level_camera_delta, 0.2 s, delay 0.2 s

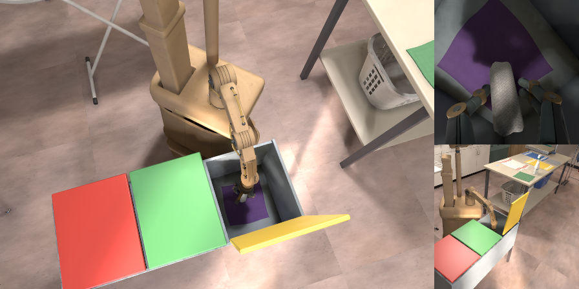R 119 1394 236, -5 99 -11, -88 1 47, 41, tips 0 -31 122, 10 24 123, -10 26 123. Camera 1780, 0 95 33, 100 0 0

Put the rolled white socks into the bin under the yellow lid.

R500515499499500500486t500504500i500497500m500497500
